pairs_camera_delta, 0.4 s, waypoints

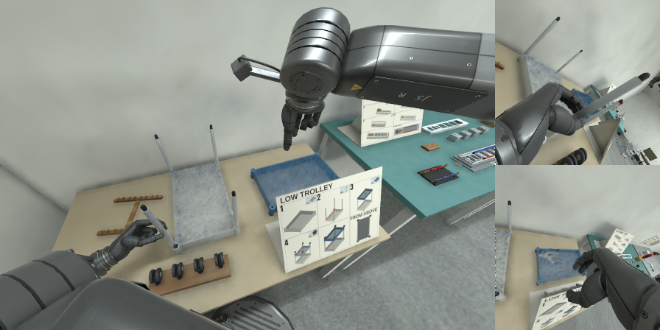R 101 -66 426, 0 71 71, 33 -67 67, 44, tips 15 17 124, 24 77 125, 6 76 125, -10 40 66, -21 39 60. L -272 208 555, 100 -5 5, 7 71 -70, 12, tips 15 -34 124, 24 -60 126, 6 -61 125, -10 -43 56, -22 -42 51. Base. Head 19 45. Camera 725, 0 -70 -71

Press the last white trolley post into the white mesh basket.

R: position x=-1 y=+0 z=+0 thumb thumb_x=+0 thumb_y=+0 thumb_z=+0 index index_x=+0 index_y=+0 index_z=+0 middle middle_x=+0 middle_y=+0 middle_z=+0 ring ring_x=+0 ring_y=+0 ring_z=+0 little little_x=+0 little_y=+0 little_z=+0 | L: position x=+2 y=+9 z=+8 rotation rx=+0.0 ry=+0.5 rz=+0.1 grip=-12 thumb thumb_x=+2 thumb_y=-18 thumb_z=-6 index index_x=-2 index_y=+9 index_z=-3 middle middle_x=+0 middle_y=+8 middle_z=-3 ring ring_x=+0 ring_y=+0 ring_z=+0 little little_x=+0 little_y=+0 little_z=+0 | base forward=+0 left=+0 turn_left=+0.0
